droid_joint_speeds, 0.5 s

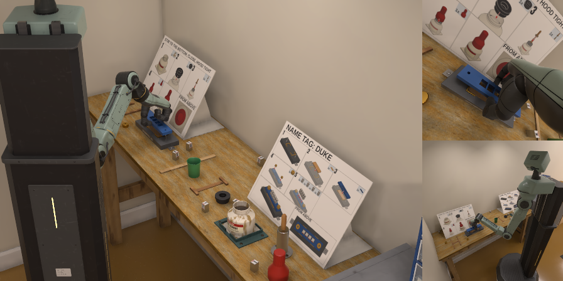R joints 21 10 111 -20 -90 31, 553 -242 49, 0 1 -100, 54 -84 -1, 21, tips 23 28 129, 23 83 130, 8 54 76, -13 52 68. Torso joints 595. Base. Camera -1758 -461 1366, 86 0 -52, 0 -100 0

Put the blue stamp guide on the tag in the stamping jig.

[0.00, -0.01, -0.03, 0.00, 0.04, 0.01, 0.94, 0.000, 0.000, 0.000, 0.000, 0.000, 0.000, 0.000, 0.000, 0.000, 0.000, 0.000, 0.000, 0.000, 0.000, 0.000, 0.000]
